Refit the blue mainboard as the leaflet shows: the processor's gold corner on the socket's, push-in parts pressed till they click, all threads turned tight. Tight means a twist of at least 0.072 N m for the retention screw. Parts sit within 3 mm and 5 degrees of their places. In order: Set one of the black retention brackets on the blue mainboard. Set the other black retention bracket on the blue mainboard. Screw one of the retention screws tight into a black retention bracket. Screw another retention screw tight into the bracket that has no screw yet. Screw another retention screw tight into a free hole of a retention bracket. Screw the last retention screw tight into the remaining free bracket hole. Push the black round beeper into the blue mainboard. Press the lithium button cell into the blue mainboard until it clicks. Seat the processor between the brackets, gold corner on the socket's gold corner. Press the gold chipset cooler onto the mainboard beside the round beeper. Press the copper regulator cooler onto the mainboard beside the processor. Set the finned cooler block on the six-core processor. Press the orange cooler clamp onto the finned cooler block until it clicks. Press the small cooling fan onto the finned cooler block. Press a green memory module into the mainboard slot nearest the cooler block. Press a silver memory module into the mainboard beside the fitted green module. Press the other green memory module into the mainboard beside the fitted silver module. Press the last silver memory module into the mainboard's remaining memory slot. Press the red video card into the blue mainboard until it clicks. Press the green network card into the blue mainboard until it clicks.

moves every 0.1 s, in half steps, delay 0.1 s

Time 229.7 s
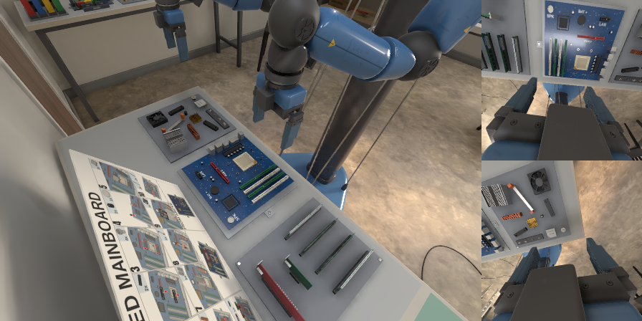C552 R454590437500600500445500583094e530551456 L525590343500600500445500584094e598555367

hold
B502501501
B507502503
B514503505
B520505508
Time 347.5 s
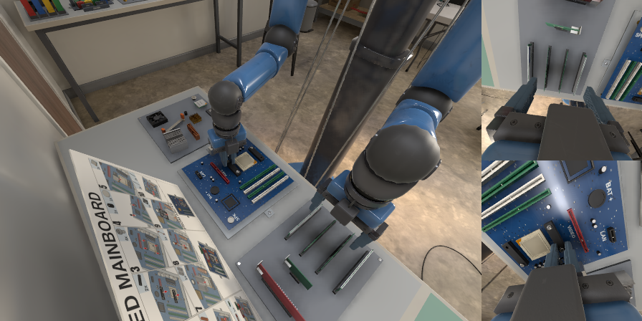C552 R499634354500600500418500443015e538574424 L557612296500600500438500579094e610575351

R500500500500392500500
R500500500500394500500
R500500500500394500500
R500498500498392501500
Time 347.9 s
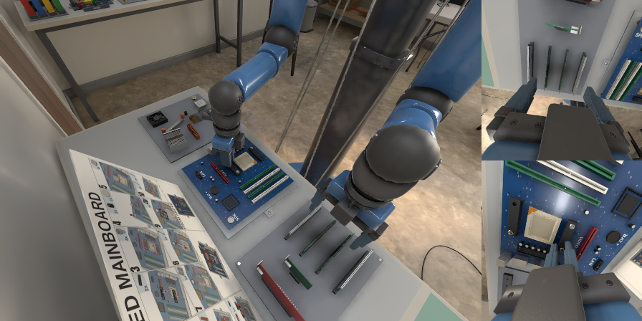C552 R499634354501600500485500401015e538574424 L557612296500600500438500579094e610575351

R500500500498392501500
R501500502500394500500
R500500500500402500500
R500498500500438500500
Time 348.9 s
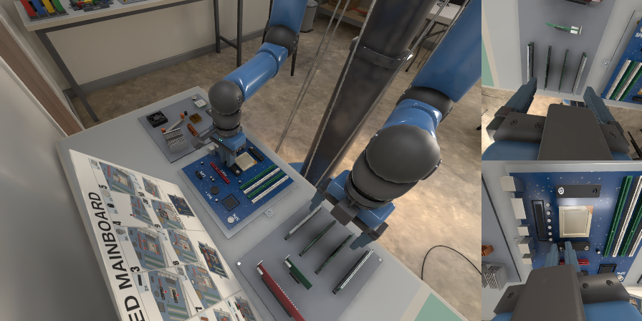C552 R499633354500600500575500433015e538574424 L557612296500600500438500579094e610575351

hold
hold
hold
R500500500500526500500
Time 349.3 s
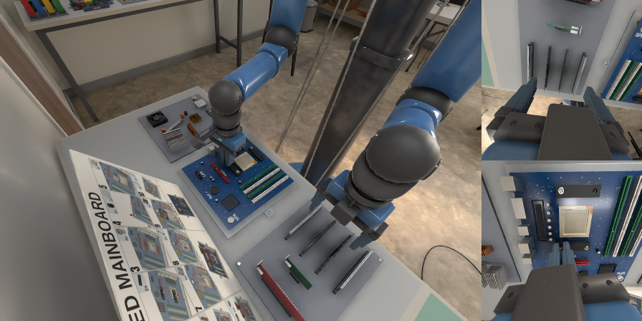C552 R499633354500600500574500433008e538574424 L557612296500600500438500579094e610575351

R500500500500570500500
R500500500500600500500
R500500500500608500500
R500500500500608500500
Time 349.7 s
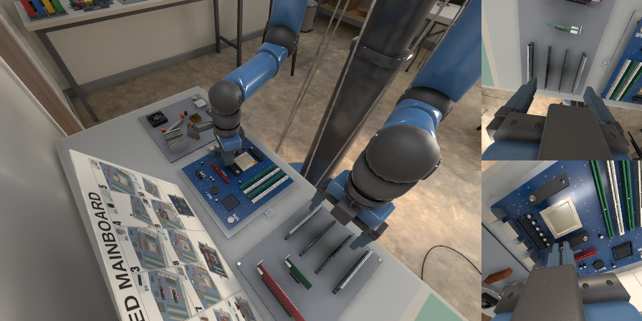C552 R499634354500600500518500402008e538574424 L557611296500600500438500579094e610575351

R500500500500610500500
R500500500500610500500
R500500500500610500500
R500500500502610499500
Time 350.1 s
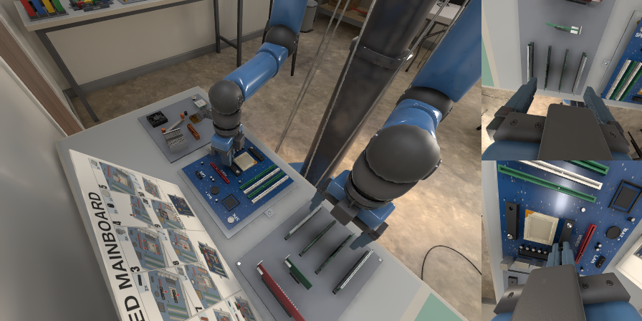C552 R499634354500600500448500415008e538574424 L557611296500600500438500579094e610575351

R502500499502610499500
R500500500500610500500
R500500500500610500500
R500500500500610500500
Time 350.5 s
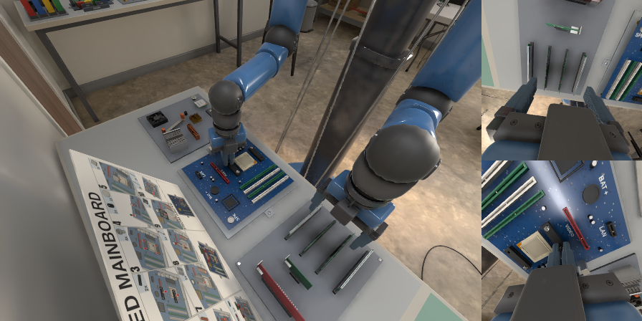C552 R499634355500600500402500481008e538574424 L557612296500600500438500579094e610575351

R500500500500610500500
R500500500500610500500
R500500500500610500500
R500500500500608500500
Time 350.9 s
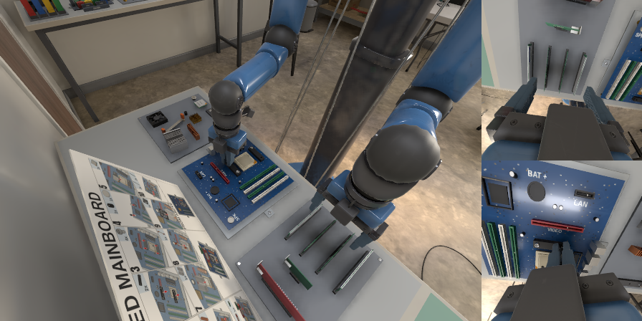C552 R499634355500600500427500568008e538574424 L557612296500600500438500579094e610575351

R500498500500610500500
R500498500500610500500
R500498500500610500500
R500498500500610500500
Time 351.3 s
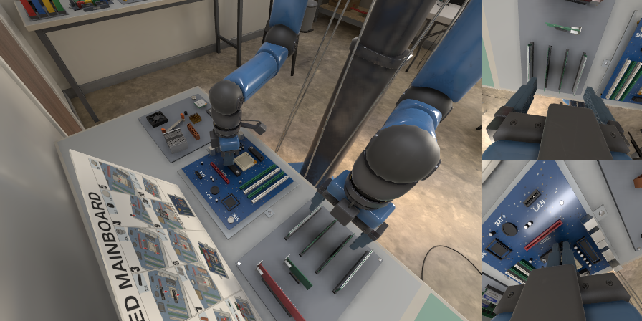C552 R499634354500600500501500600008e538574424 L557612296500600500438500579094e610575351

R500498500500610500500
R500498500500610500500
R500498500500610500500
R500498500500608500500
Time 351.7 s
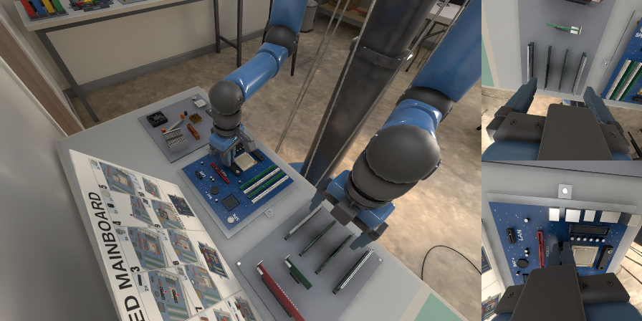C552 R499634354500600500568500573008e538574424 L557612296500600500438500579094e610575351

R500498500500608500500
R500498500500610500500
R500498500500610500500
R500498500500586500510
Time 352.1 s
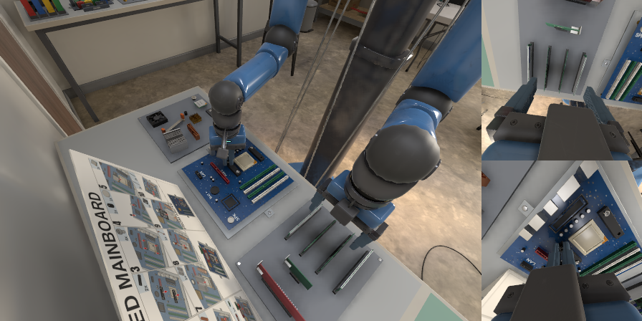C552 R499634354500600500599500489008e538574424 L557612296500600500438500579094e610575351

R500498500500542500507
hold
hold
R501500502
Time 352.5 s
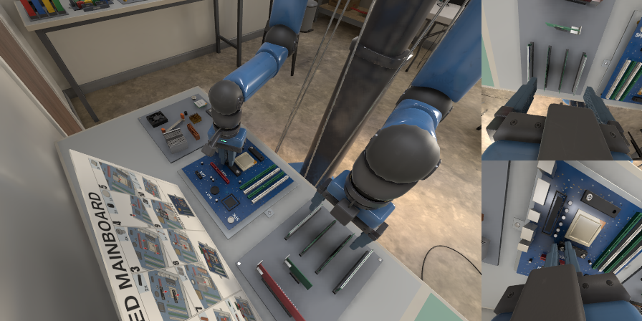C552 R499633354500600500596500471015e538574424 L557612296500600500438500579094e610575351

hold
R501500502500474500500
R500500500500430500500
R500500500500400500500
R500500500500392500500
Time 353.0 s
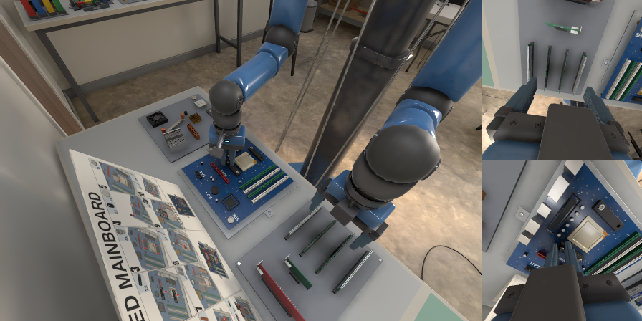C552 R499634354500600500600500505015e538574424 L557612296500600500438500579094e610575351

R500500500500390500500
R500498500500390500500
R500498500500392500500
R500500500500390500500
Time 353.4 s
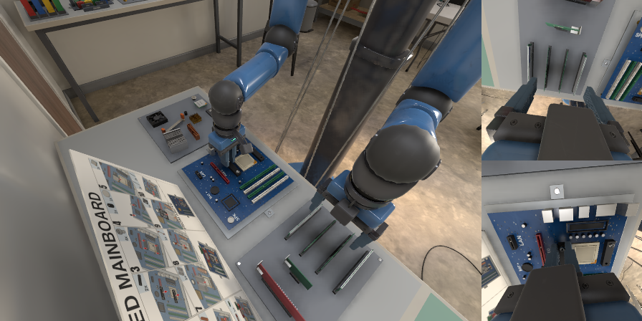C552 R499633354500600500555500583015e538574424 L557612296500600500438500579094e610575351

R500500500500390500500
R500500500500390500500
R500500500500390500500
R500500500500390500500
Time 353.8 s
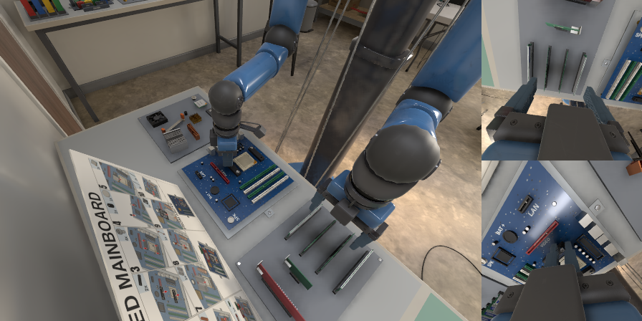C552 R499634354500600500475500597015e538574424 L557612296500600500438500579094e610575351

R500498500500390500500
R501498502500392500500
R501500502500392500500
R500500500500390500500
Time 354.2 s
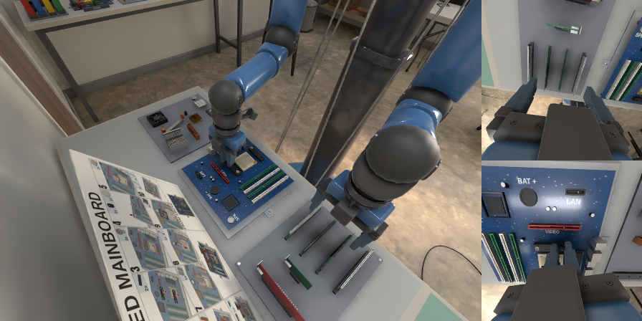C552 R499634355500600500412500547015e538574424 L557612296500600500438500579094e610575351

R500500500500390500500
R500500500500390500500
R500500500500390500500
R500498500500390500500
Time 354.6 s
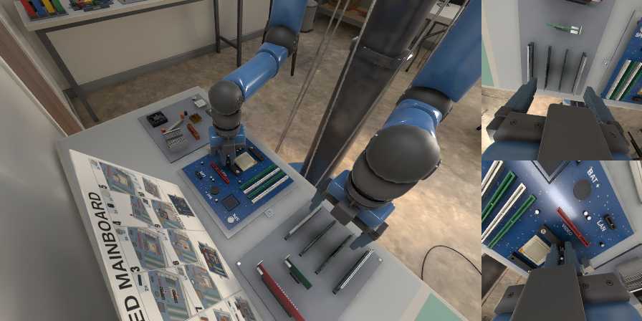C552 R499634354500600500406500466015e538574424 L557612296500600500438500579094e610575351

R500498500500390500500
R500500500500390500500
R500500500500390500500
R502500499498390501500
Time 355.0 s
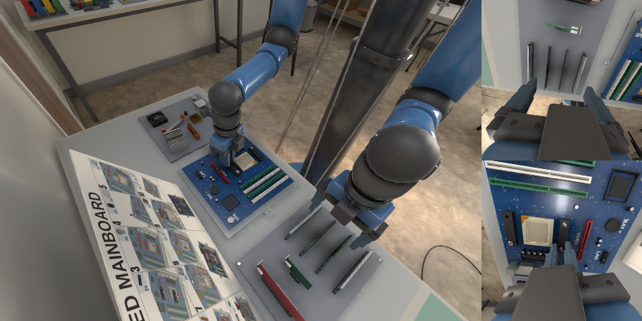C552 R499634354500600500453501412015e538573424 L557612296500600500438500579094e610575351

R502500499498390501500
R501500502500390500500
R501498502500390500500
R500498500500392500500
